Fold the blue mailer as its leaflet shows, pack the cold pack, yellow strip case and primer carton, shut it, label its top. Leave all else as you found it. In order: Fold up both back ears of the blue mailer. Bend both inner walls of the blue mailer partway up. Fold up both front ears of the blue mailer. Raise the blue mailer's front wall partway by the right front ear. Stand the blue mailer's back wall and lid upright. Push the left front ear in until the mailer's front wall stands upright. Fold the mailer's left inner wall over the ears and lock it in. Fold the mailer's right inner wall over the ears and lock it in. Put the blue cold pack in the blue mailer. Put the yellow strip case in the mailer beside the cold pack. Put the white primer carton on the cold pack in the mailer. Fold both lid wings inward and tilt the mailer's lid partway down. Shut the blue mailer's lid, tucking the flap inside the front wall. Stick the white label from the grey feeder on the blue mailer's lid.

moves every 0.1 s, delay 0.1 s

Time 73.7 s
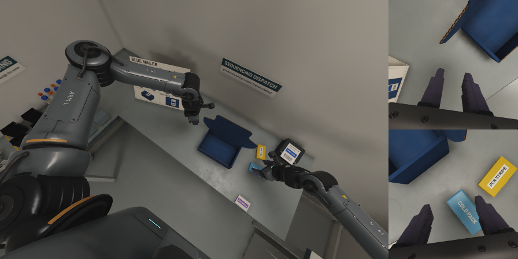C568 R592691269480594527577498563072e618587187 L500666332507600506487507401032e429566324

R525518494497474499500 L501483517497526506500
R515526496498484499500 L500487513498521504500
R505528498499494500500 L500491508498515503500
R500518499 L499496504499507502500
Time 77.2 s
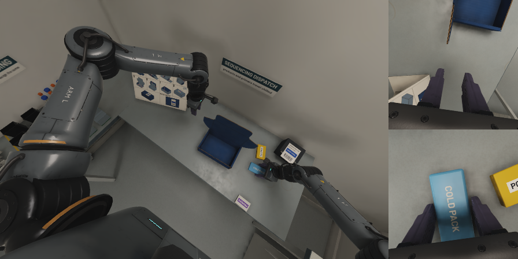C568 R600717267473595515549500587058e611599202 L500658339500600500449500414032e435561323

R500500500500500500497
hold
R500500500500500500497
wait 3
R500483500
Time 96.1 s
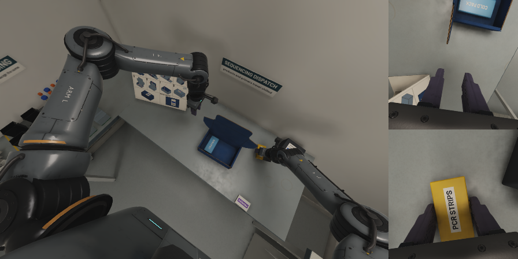C568 R610717297509595530596500472055e601598222 L500658339500600500449500414032e435561323

R500500500500500500497
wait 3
R500485500
R500468500
R501453500
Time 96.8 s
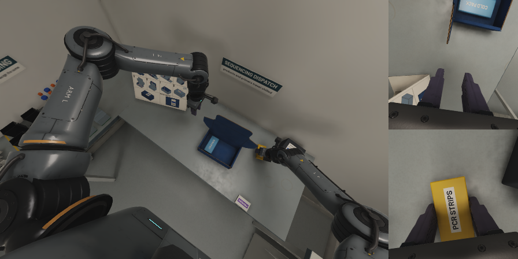C568 R609712297509595530596500472055e604593220 L500658339500600500449500414032e435561323

R498447496
R488455482499502500500
R478469466499504500500
R471486454500505500500e516486468
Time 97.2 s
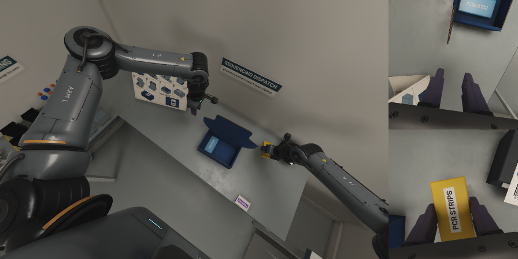C568 R605691289510595529595499469055e613581209 L500658339500600500449500414032e434561323

R467497452500505501500
R459502463500506501500
R451503481500507500500
R448502506500506500500
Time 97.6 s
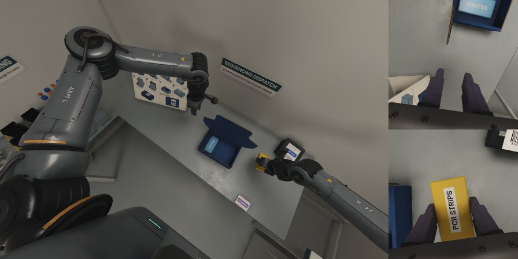C568 R590690274512595529592500461055e615581203 L500659339500600500449500414032e435561324

R448501525499506500500e477510549
R449499533499506500500e470510554
R450500533500505500500e467511549
R453502530500505500500
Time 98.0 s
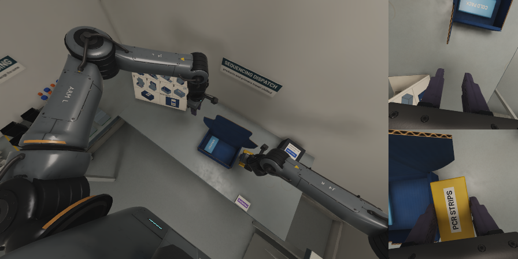C568 R567690284515595527588500453055e603586224 L500658339500600500449500414032e435561323

R458504527500504500500
R471509519500503500500
R485513510
R495510502
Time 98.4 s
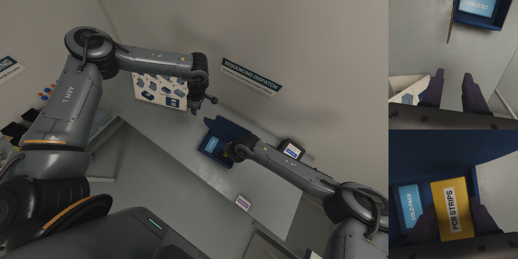C568 R552693294516595526585500448055e591592236 L500658339500600500449500414032e435561323

hold
hold
hold
hold
R500512500500501500500
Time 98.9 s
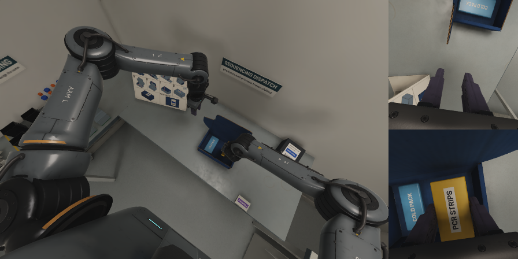C568 R551695294516595526586500448055e591592236 L500658339500600500449500414032e435561323

R500525499
R499533498500501500500
R499534499
R500529500
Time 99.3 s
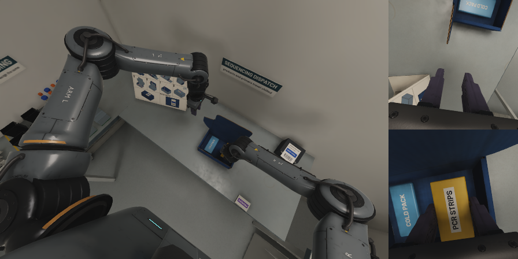C568 R551706294517595526585499447055e587600236 L500658339500600500449500414032e435561323

R500522500
R500515500
R500510500
hold
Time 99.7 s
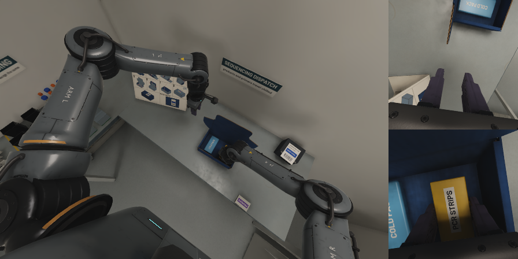C568 R551716294517595526585500447055e584604235 L500658339500600500449500414032e435561323

hold
hold
R500500500
R500500500500500500510
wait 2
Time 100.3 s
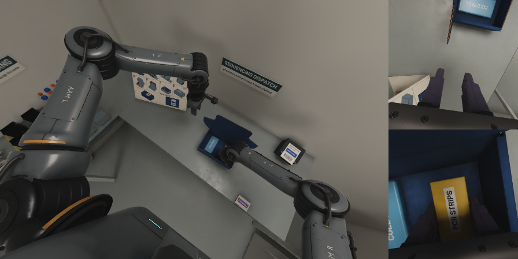C568 R551716294517595526585500447055e584604235 L500658339500600500449500414032e435561323

hold
R500497500e501495502
R500481500
R500463500
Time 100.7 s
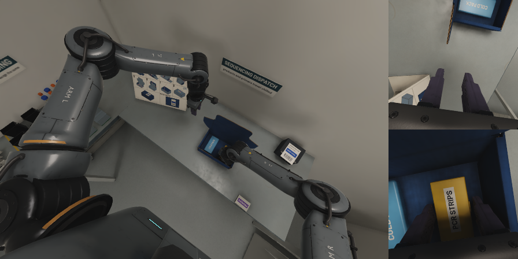C568 R551712294517595526585500447065e586602236 L500658339500600500449500414032e435561323

R502450497500498500500
R502447490499494500500
R507461473499484500500
R512481456500473500500e541474463
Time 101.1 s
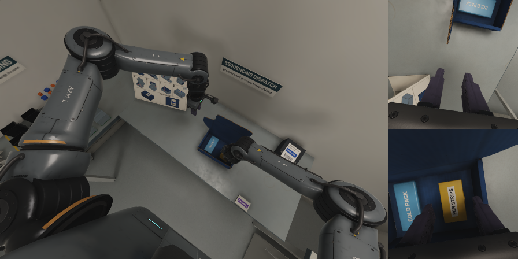C568 R551693291515595528589500454065e597589231 L500658339500600500449500414032e435561323

R514494445500468500500
R514498444499467501511
R513500445499467501500
R513500445500467500500e528496432
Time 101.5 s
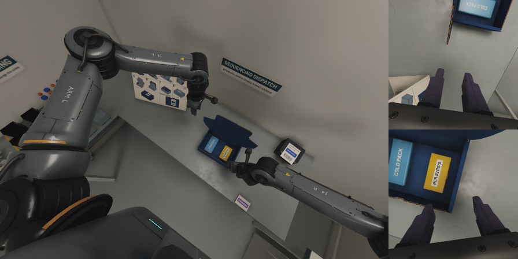C568 R558690267500595531600500500065e613581209 L500658339500600500449500414032e434561323

R513500444500467500500e522503424
R513501444500467501500e513504423
R515500444500467500500e506499427
R515501445500467500500e499498434
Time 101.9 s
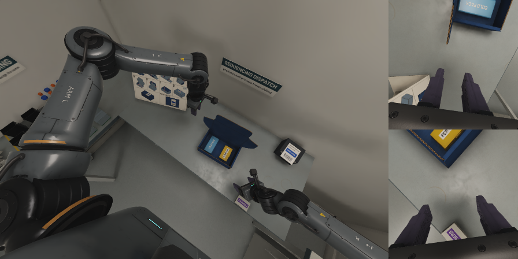C568 R564690243485595527588500548076e620582175 L500658339500600500449500414032e435561323

R513511450500470500500e495501449
R511521458500475500500
R507526474500485500500
R503526491
